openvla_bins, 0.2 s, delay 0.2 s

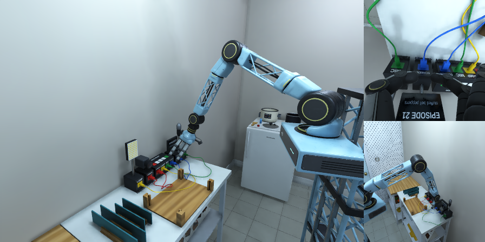R 2 221 1408, -34 85 40, -48 21 -85, 26, tips 0 -26 158, 30 125 157, 0 24 160, -30 124 157. Camera 710, 1 -96 -28

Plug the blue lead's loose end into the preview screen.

139 119 105 128 128 128 62 128 123 128 128 128 128 128 133 128 128 128 128
